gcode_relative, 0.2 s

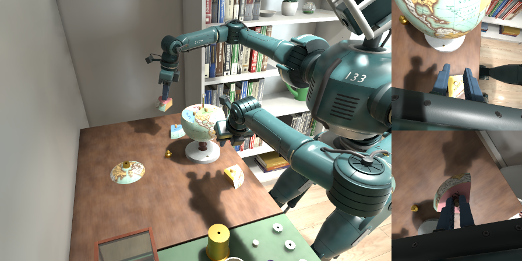R 510 -441 171, 16 -9 -98, -43 -90 1, 11. L 385 -101 137, -7 -54 -84, -99 12 1, 26. Base. Camera 704 518 616, -27 -80 -53, -95 32 -1

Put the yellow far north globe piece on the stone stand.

T1 G91 G1 X-15.9 Y21.8 Z18.4 A0.2 B-0.4 C-19.5 S0.0
T2 G91 G1 X-6.9 Y14.0 Z-33.6 A2.5 B-0.4 C-7.7 S25.8
